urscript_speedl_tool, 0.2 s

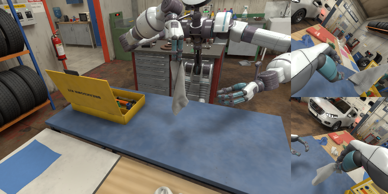R 135 268 817, 0 100 -8, -10 -8 -99, 0, tips 22 51 154, 31 66 155, 6 60 155. L 343 445 726, -93 26 27, 28 0 96, 36, tips 21 -30 153, 30 -86 155, 6 -86 154. Base. Camera 668, -4 51 86, 100 7 0

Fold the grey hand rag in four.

speedl(in_tool([0.003, -0.004, -0.005, 0.00, 0.01, -0.18]), a=5) # right
rq_move(254) # right
set_thumb([0.000, 0.000, 0.000]) # right
set_index([0.000, 0.000, 0.000]) # right
set_middle([0.000, 0.000, 0.000]) # right
speedl(in_tool([0.000, 0.000, 0.000, 0.00, 0.00, 0.00]), a=5) # left
rq_move(179) # left
set_thumb([0.000, 0.000, 0.000]) # left
set_index([0.000, 0.000, 0.000]) # left
set_middle([0.000, 0.000, 0.000]) # left
set_base([0.000, 0.000, 0.00])
